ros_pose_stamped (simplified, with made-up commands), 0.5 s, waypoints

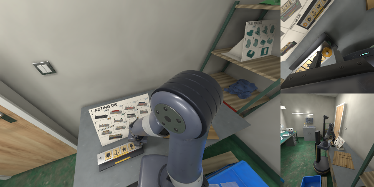R 224 212 99, 1 0 -100, 4 -100 0, 40. Base. Head 9 45. Camera 21 167 765, 70 11 -71, 16 -99 0
pose: {position: {x: 0.2240, y: 0.2119, z: 0.0988}, orientation: {x: -1.000, y: -0.018, z: -0.004, w: 0.001}}
gripper: {position: 0.0399}
base: {forward: 0.0000, left: 0.0000, turn_left: 0.000}
head: {pan: 0.156, tilt: 0.785}

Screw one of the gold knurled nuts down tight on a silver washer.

pose: {position: {x: 0.2238, y: 0.2123, z: 0.0986}, orientation: {x: -0.817, y: -0.576, z: -0.002, w: -0.001}}
base: {forward: -0.0002, left: 0.0000, turn_left: 0.000}
